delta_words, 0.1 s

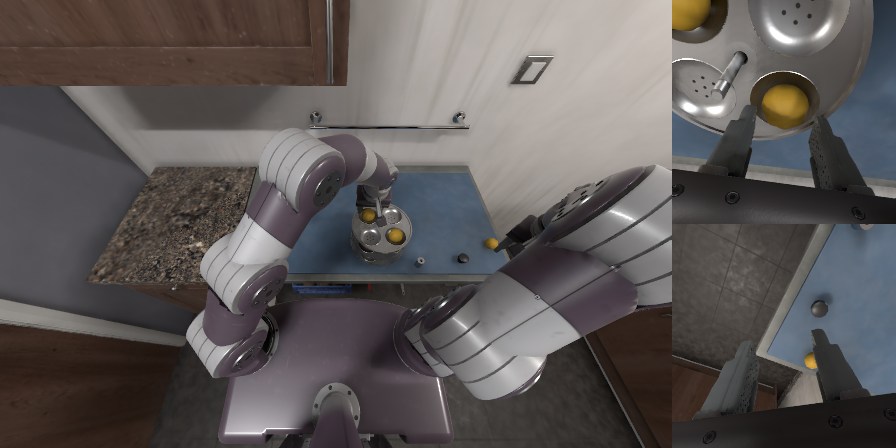R 446 525 239, 7 100 5, -59 0 81, 50. L 107 589 434, 2 97 25, -100 0 6, 50. Base. Head 0 57. Camera 1650, 0 84 54, 100 0 0

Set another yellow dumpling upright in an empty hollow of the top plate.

R right 21 down 23 away 22 tipaway 1 ccw 1 tipright 1 open 1 L left 10 up 34 near 8 ccw 1 E501500
